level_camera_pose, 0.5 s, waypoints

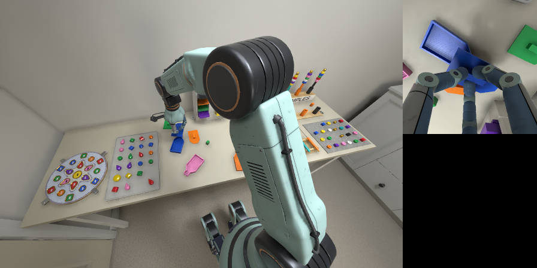R -121 533 441, -1 100 1, 9 -1 100, 9, tips 0 -12 146, 12 6 147, -11 6 146. Base. Camera 612, 0 79 61, 100 0 0
R470633360499600501509499600009t500500500i500500500m500500500 B500500500

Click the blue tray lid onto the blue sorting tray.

R468638346499600500517500599000t500507496i487495493m513494493 B500501500
